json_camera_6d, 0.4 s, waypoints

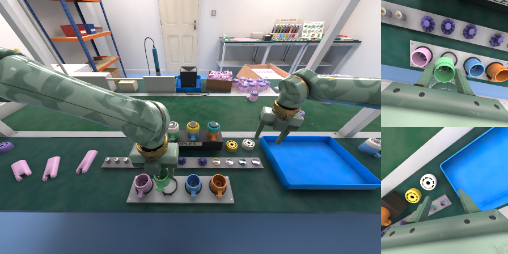R 298 43 492, 0 75 66, 94 23 -25, 66. L -88 143 386, -1 75 66, 100 2 -1, 49. Base. Head 0 42. Camera 456, 0 -74 -67
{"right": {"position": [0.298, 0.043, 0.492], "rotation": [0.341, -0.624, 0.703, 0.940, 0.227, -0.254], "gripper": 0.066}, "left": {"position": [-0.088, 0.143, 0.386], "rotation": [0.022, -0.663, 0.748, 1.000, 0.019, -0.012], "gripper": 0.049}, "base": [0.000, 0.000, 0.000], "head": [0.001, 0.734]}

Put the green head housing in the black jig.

{"right": {"position": [0.298, 0.043, 0.492], "rotation": [0.341, -0.623, 0.704, 0.940, 0.228, -0.254], "gripper": 0.066}, "left": {"position": [-0.075, 0.159, 0.400], "rotation": [0.006, -0.664, 0.748, 1.000, 0.002, -0.006], "gripper": 0.040}, "base": [0.000, 0.000, 0.000], "head": [0.003, 0.733]}
